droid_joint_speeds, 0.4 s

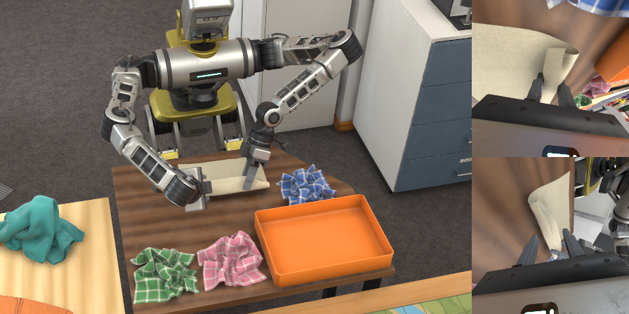R joints 100 20 -108 48 -30 109 -45, 471 -108 877, -62 42 -66, -71 4 70, 48. L joints 125 29 -124 117 -88 37 -11, 440 23 833, 34 -39 -86, 92 -6 39, 27. Torso joints 233. Base. Camera 1727 -407 2164, -71 22 -67, 28 96 2

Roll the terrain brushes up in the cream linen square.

[0.00, 0.00, 0.00, 0.00, 0.00, 0.00, 0.00, 0.56, -0.09, 0.10, 0.04, 0.39, -1.39, 0.17, 0.99, 0.80, 0.002, 0.000, 0.000, 0.000]
